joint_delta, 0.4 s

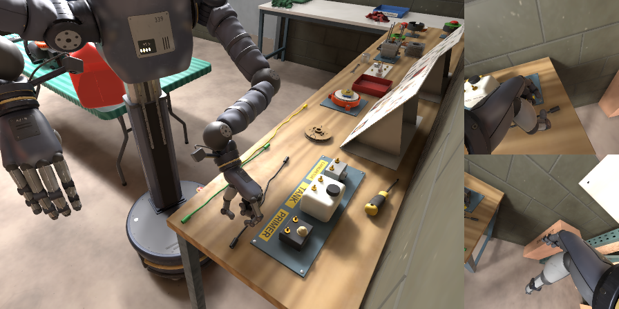R joints -26 121 19 115 82 -42 51, 523 -342 271, 0 0 -100, 100 0 0, 96, tips 15 -12 123, 21 106 124, 4 106 125, -13 107 122, -28 104 102. L joints 54 11 -75 80 10 -71 105, 634 -41 57, 24 -34 -91, -90 -43 -8, 16, tips 17 -25 106, 17 -67 108, 6 -44 74, -10 -41 67, -21 -39 60. Torso joints 766. Base. Camera 977 -294 626, -64 43 -63, 56 83 0

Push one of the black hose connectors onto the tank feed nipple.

L475477496449459534529495t501498500i501501500m500500500r500500499l501500499
